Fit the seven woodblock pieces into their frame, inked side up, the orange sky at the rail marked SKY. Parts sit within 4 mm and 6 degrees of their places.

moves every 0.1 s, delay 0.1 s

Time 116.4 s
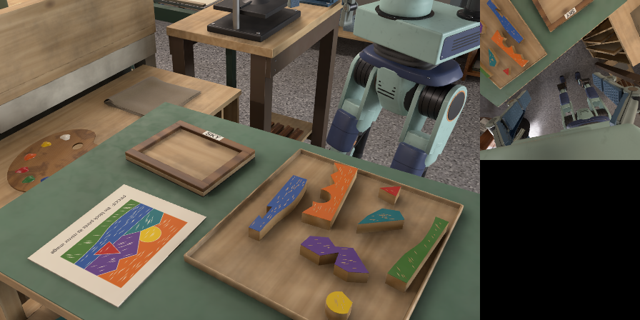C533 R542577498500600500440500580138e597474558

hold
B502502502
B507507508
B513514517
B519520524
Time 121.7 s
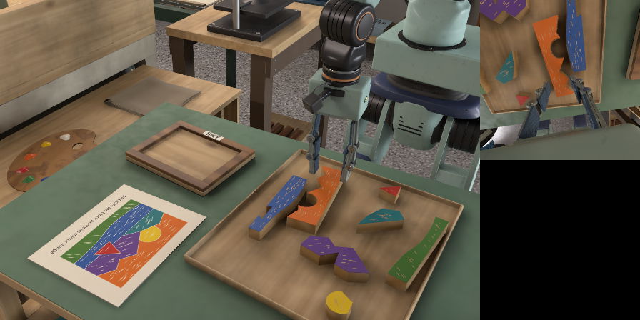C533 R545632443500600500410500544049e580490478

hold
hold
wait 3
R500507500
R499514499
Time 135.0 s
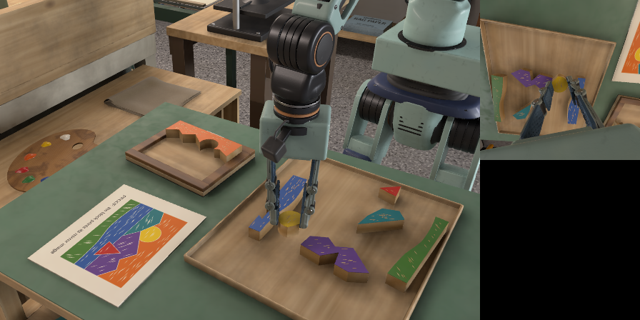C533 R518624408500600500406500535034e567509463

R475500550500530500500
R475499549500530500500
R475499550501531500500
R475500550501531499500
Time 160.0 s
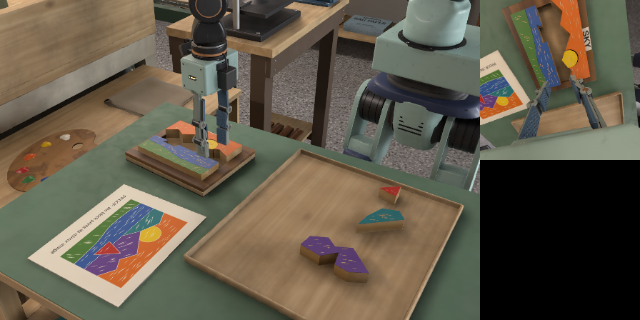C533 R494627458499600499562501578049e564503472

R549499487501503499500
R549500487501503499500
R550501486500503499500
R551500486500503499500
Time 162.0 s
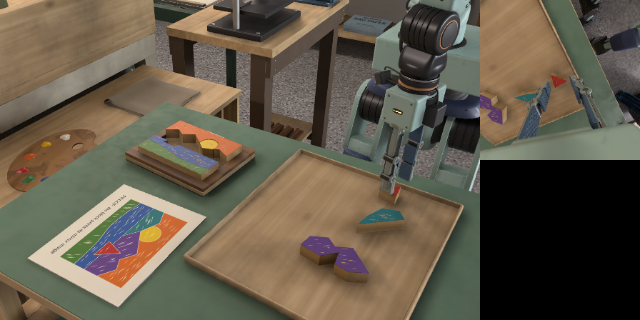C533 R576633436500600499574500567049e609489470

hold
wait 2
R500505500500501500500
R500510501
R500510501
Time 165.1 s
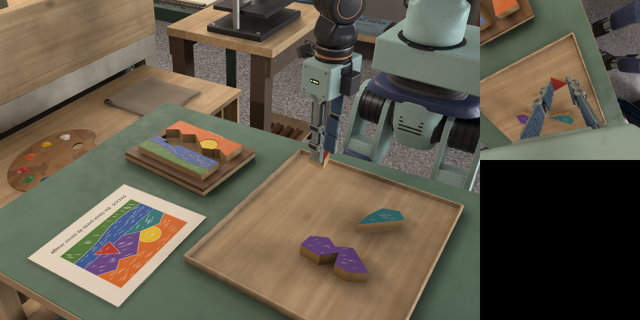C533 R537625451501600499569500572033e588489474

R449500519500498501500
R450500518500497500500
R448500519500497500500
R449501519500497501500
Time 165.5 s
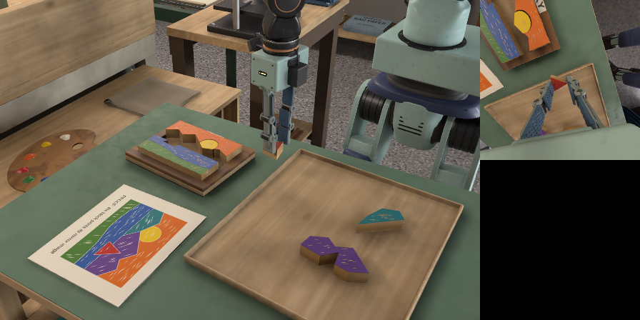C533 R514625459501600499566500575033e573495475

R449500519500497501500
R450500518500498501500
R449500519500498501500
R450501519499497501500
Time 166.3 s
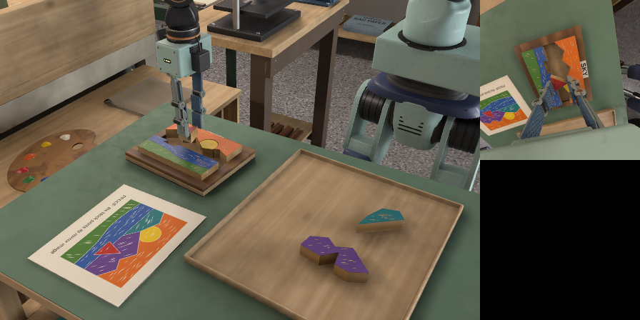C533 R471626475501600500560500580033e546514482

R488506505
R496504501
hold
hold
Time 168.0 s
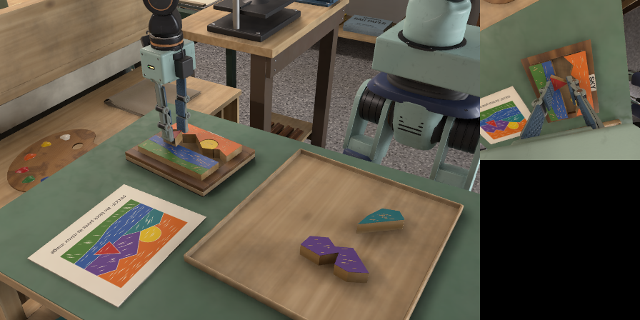C533 R467631476500600499559500581033e543518482

R500506500
R500505500
R500505500
R500504500
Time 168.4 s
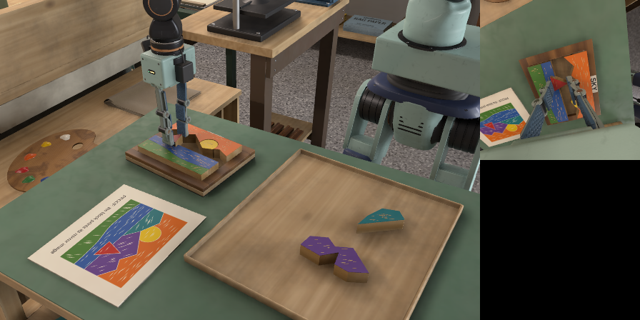C533 R467633476500600499559501581033e542519482

R500502500
hold
hold
R500501500500500500526
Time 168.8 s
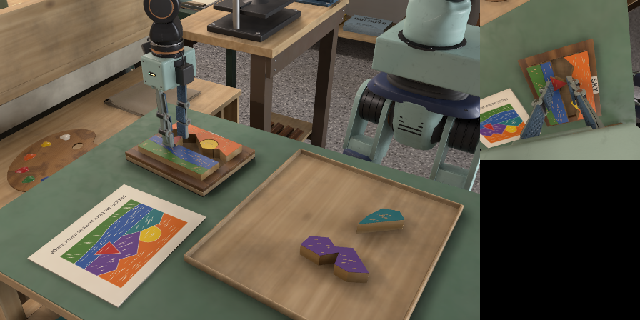C533 R467633476500600499559501581033e542519482

hold
hold
hold
hold
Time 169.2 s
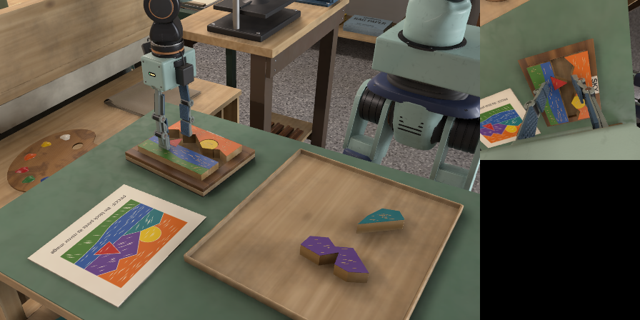C533 R467633476500600499559501581059e542519482

hold
R500498500
R500495500
R501491498
R504488496
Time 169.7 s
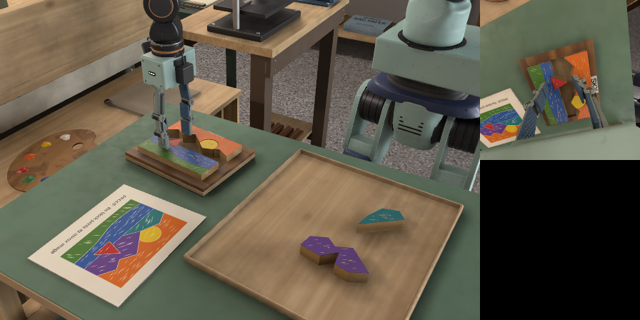C533 R467632476500600499559501581059e543518482

R510488489
R518490480
R526494470500501500500
R530497465e523490480
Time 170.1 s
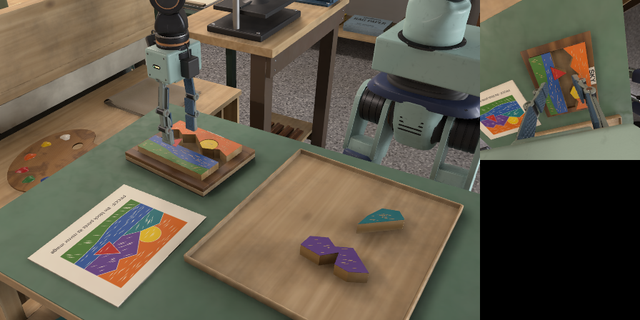C533 R474627468500600499560501580059e549513478

R533500463500501499500
R534500461500502499500
R533500462
R534500461500501500500
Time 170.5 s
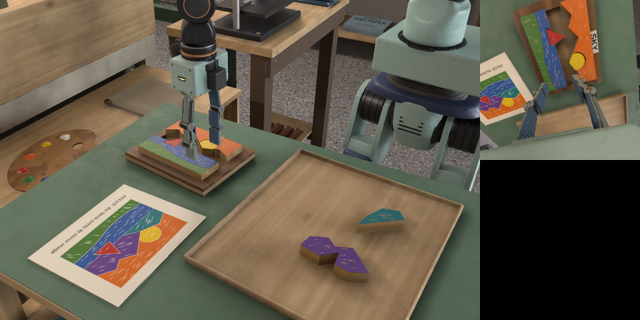C533 R487627453500600499561501579059e560509470

R535500461500501500500
R534500462500502500500
R533500463
R534500461500501499500
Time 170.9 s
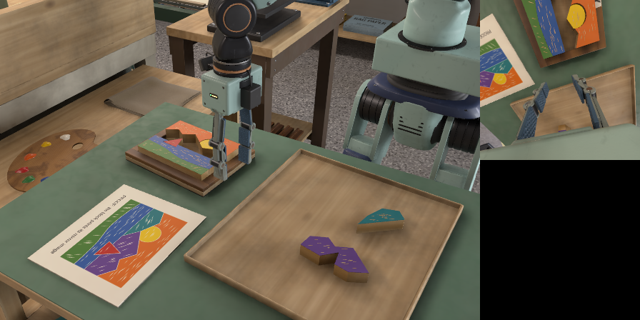C533 R502627437499600499563501577059e570507463

R534500461500501499500
R534500461500501500500
R534500461500501500500
R533500462500502500500
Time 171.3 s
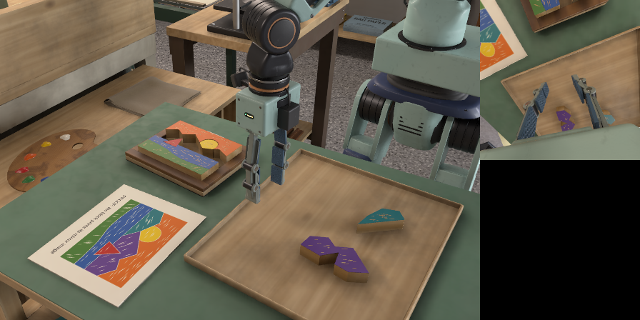C533 R517627420500600499564501577059e580508457

R533503462
R531506464
R528509469500501499500
R520510477
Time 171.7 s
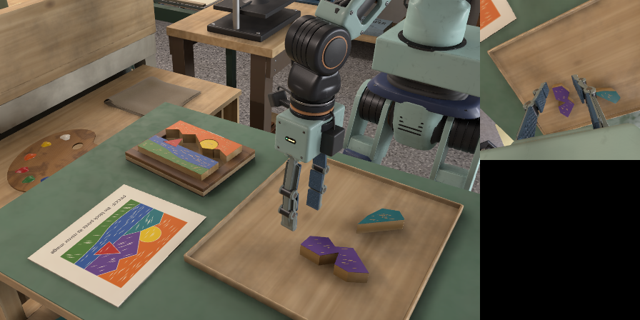C533 R533629402500600500566500575059e588512451

R511510487
R505506494499500500500
R501503498
R500501500
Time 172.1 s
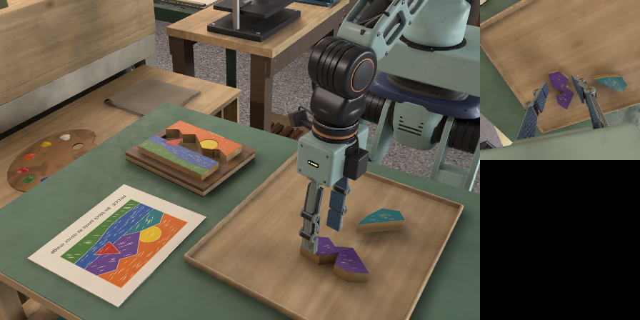C533 R536632398500600500566500575059e589514449

hold
hold
hold
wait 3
R500505500
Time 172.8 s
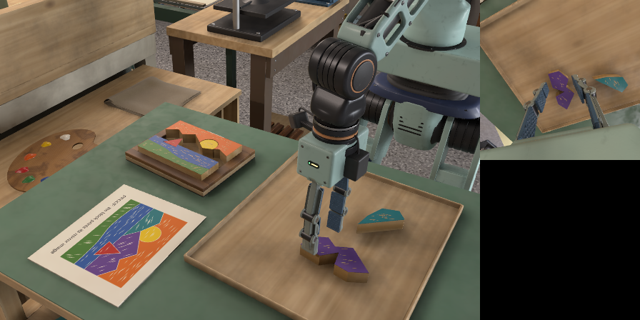C533 R536633398500600499566500575059e589514449

R500509501
R499510501
R500508500
hold
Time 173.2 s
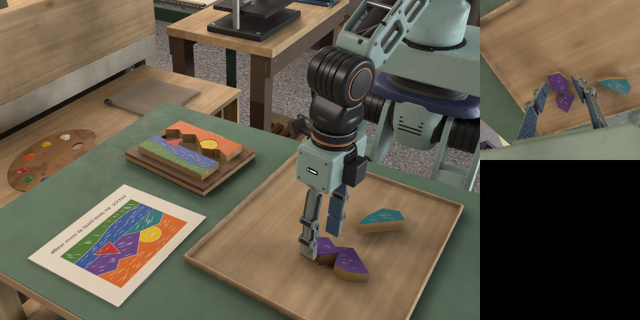C533 R536636399500600499566500575059e588516448

hold
R500500500
hold
R500500500500500500460
R500500500500500500460
R500500500500500500460
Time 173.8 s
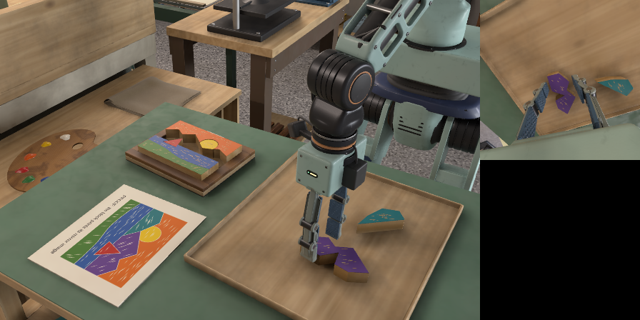C533 R536636399500600499566500575057e588516448

R500500500500500500460
R500500500500500500490
R500500500500500500490
R500499500500500500490
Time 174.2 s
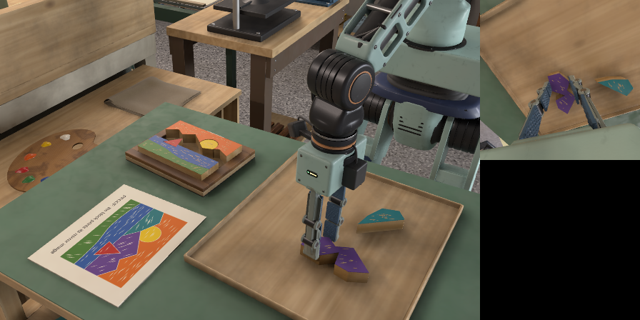C533 R536636399500600499566500575043e588516448

R500494500
R500488500e506495501
R499481502
R497476504
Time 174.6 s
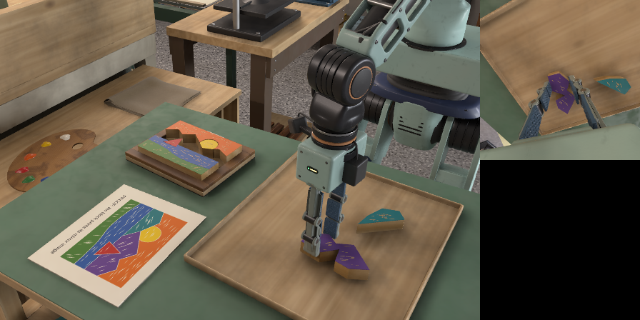C533 R536633399500600499566500575043e590514449

R490478512
R482484521
R474492530
R469498536500499500500
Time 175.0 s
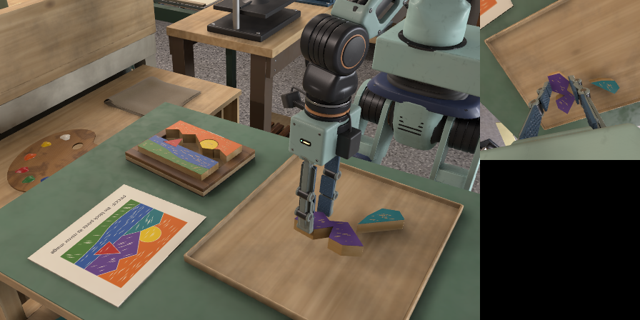C533 R530625405500600499566501575043e587508454

R467500539500498500500
R466500540
R466499540
R466500540501499500500
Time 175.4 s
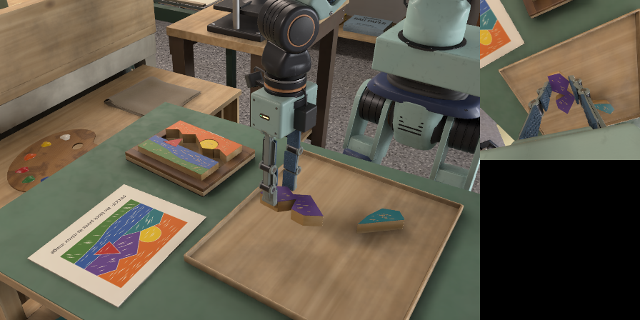C533 R516625422500600499565501576043e577506460

R467500540
R466500541500499500500
R467500540
R467500539500499501500
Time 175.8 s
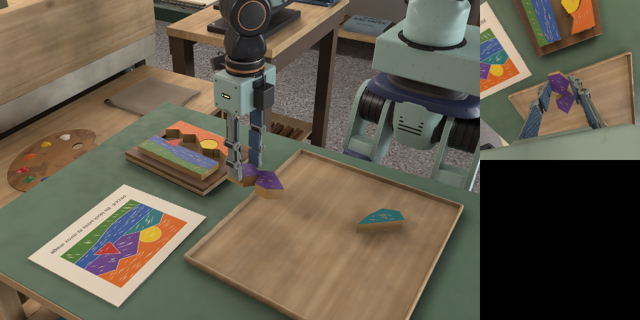C533 R501625440501600499564500577043e567506467

R466500540
R466499540500499500500
R467500540500499500500
R466500540500499501500
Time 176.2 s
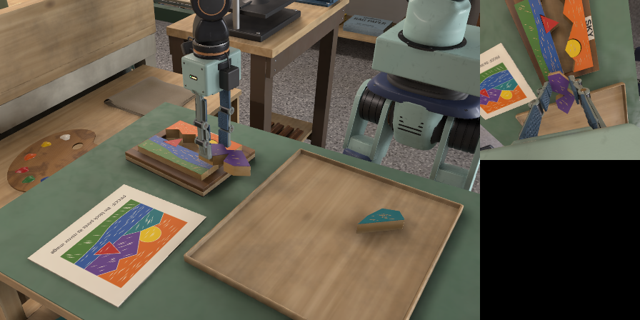C533 R486624457501600499563500578043e556508474

R467500540500499501500
R467501540500499500500
R468503537500499500500
R473505532e480516514
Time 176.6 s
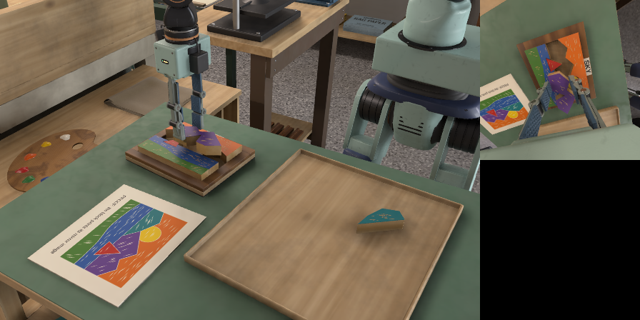C533 R471625475501600499561501579043e546514483

R481506523500499501500e486512509
R488506514
R495505506
R499503501
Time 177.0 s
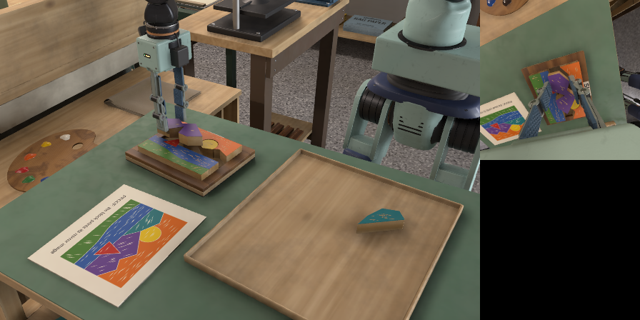C533 R463628484500600499561501580043e541518486

R500501500
hold
hold
hold
hold
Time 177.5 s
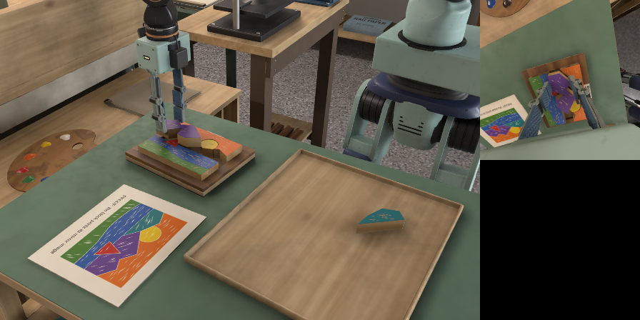C533 R463628484500600499561501580043e541518486

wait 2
R500500500
R500502500500499499500
R500503500
R500504500
R500504500
R500504500
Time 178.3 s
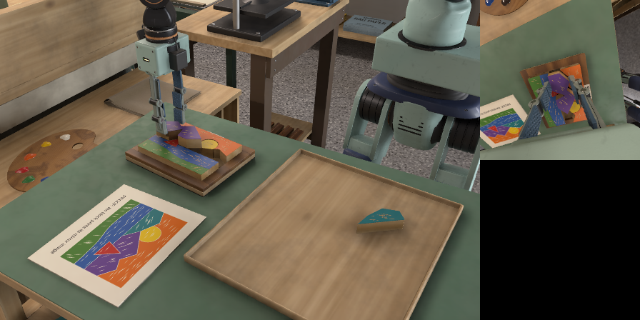C533 R463630484501600499560500580043e540519486

R500504500
R500504500
R500504500
R500504500
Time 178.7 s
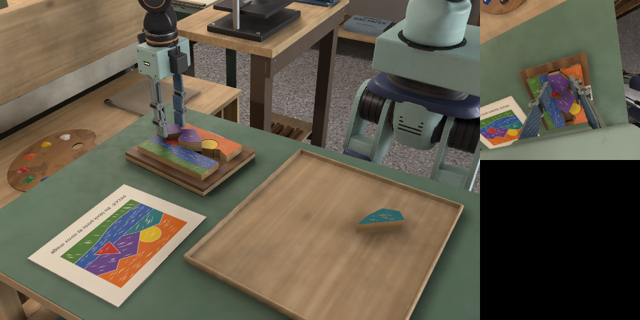C533 R463631484501600499560500580043e540520486

R500504500
R500504500
R500503500
hold
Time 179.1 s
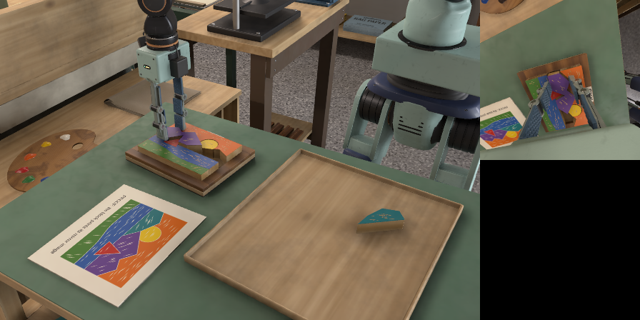C533 R463633484501600499560500580043e539521485

hold
R500501500500500500514
R500501500500500500508
hold
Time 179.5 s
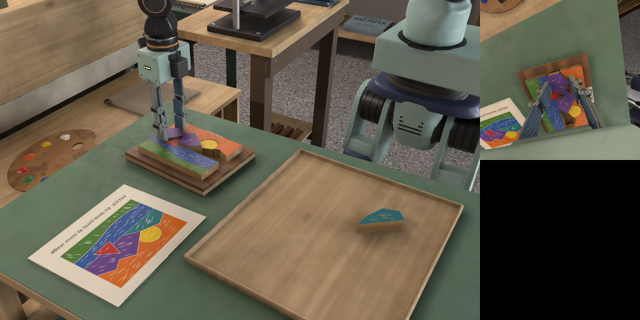C533 R463633483500600499560501580051e539521485

hold
R500499500
R500496500
R501492499
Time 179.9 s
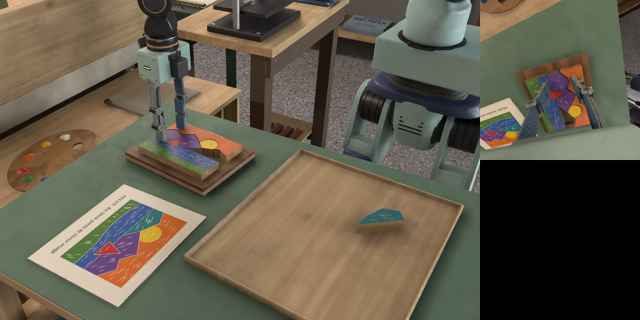C533 R463633483501600499560500580052e539521486

R505488497500499500500
R513487491500497500500
R525490484500494500500
R535494477500492500500
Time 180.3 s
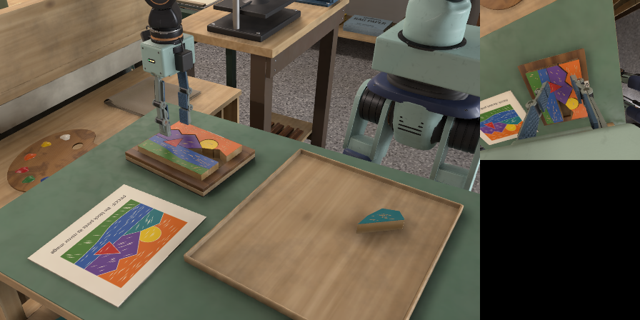C533 R469628480500600499556501583051e545514484

R541497473500491500500
R544499471501491500500
R546500470501490500500
R546500470500490499500
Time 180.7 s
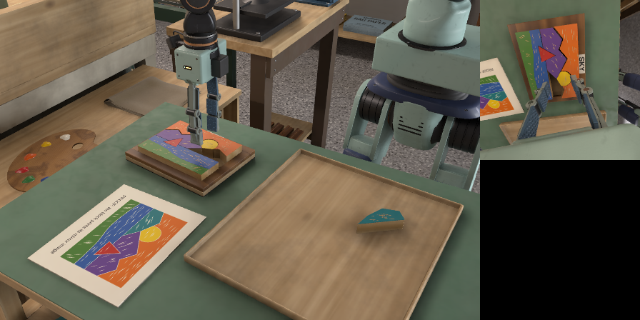C533 R488627467500600499544501590051e557504478

R546500471500490499500
R545500471500490499500
R545500470500490499500
R545500471500490500500
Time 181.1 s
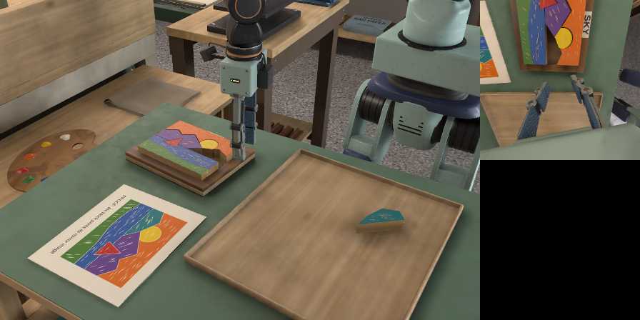C533 R511627453500600499528501596051e569497475

R545500470500490500500
R545499470500490499500
R545500470500490499500
R545500471500490500500e527496490
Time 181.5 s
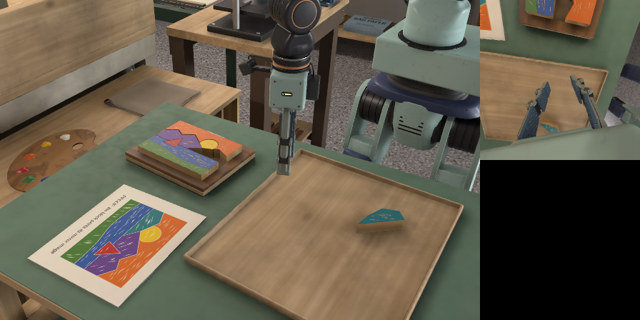C533 R529627442500600499514501599051e580493472

R545500471501490500500
R546500470500490499500
R545501471500491499500
R544502472500491500500
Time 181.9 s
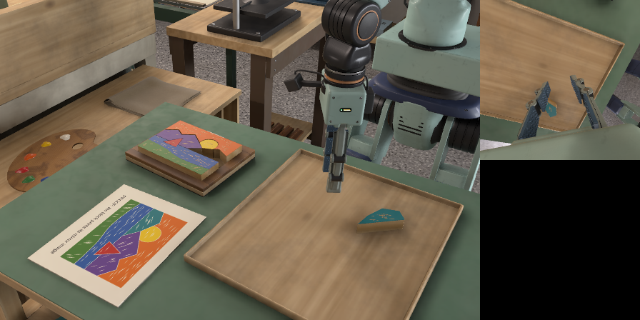C533 R551628428500600500498500600051e592492468

R544505471500490500500
R537509476500491500500
R526511483500494499500
R516510489499497499500
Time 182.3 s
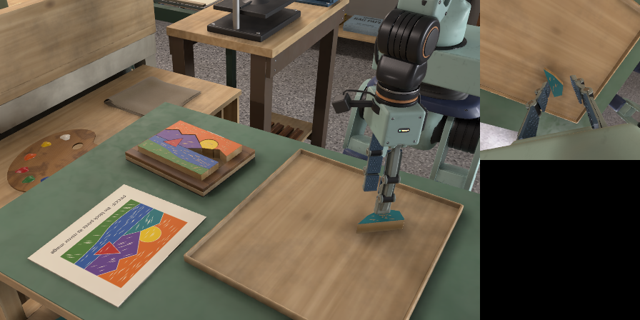C533 R566631418500600500487500599051e599494464

R507506495
R502503499
hold
hold
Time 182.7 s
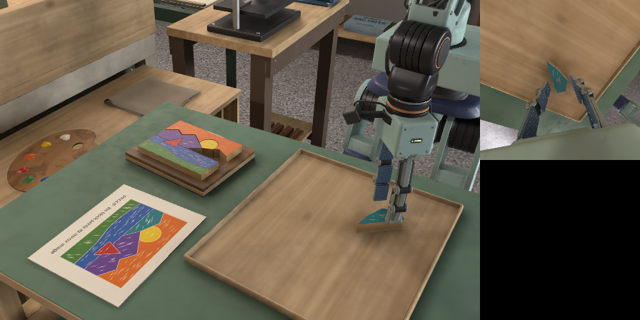C533 R567633418500600499486501599052e599495463

hold
hold
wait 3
R500505500
R500509500
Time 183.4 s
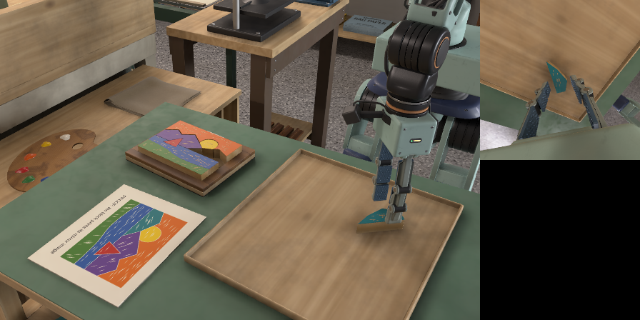C533 R567634418500600499486501599051e599495462

R500510500501500500500
R499508500
hold
hold
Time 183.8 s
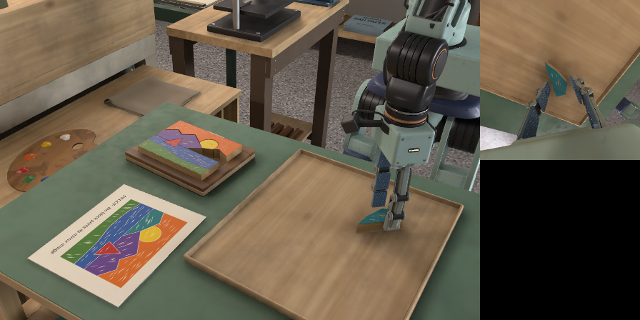C533 R566637418500600500486500599052e598498460

hold
hold
R500500500500500500460
R500500500500500500460
R500500500500500500460
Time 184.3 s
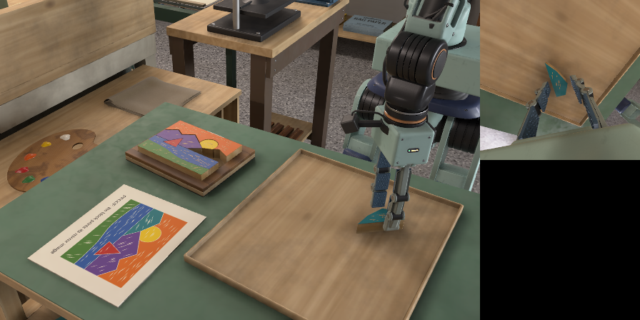C533 R566637418500600500486500599039e598497460

R500500500500500500460
R500500500500500500465
hold
R500499500
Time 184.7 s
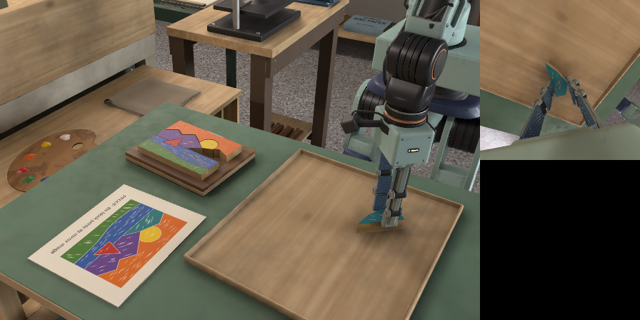C533 R566637418500600500486500599033e598497460

R500494500
R500488500
R499481501
R496477503500501500500
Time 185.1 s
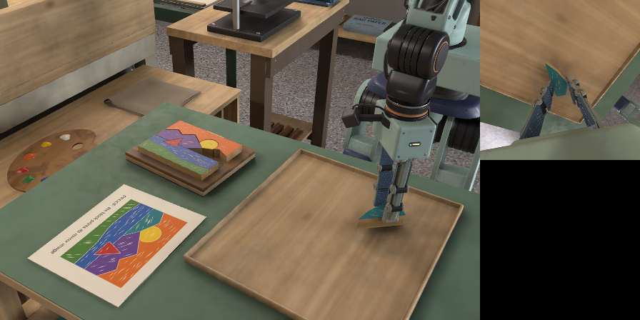C533 R566632418500600500486500599033e599495463

R487479508500504500500
R476485515500507500500
R464492521500509500500
R457497526500512500500
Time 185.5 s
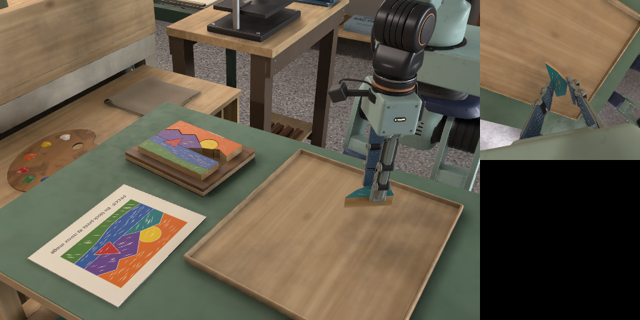C533 R554625425500600499498501600033e596491468

R454500528501513500500
R453500528501513500500
R454500527500513500500
R454500528500513501500
